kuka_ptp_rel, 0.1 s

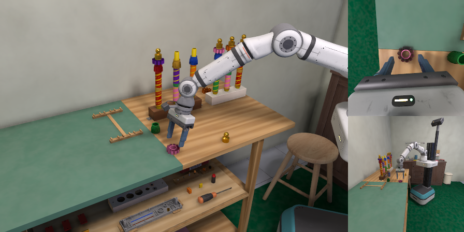R joints -13 66 61 14 43 130, 776 208 831, 16 21 -97, 81 -59 0, 66. Torso joints 531. Base. Camera 498 1214 1547, 24 -83 -50, -96 -28 1

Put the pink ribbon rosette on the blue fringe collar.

PTP_REL {A1 -0.19, A2 1.03, A3 -0.94, A4 -0.04, A5 -0.15, A6 0.19}
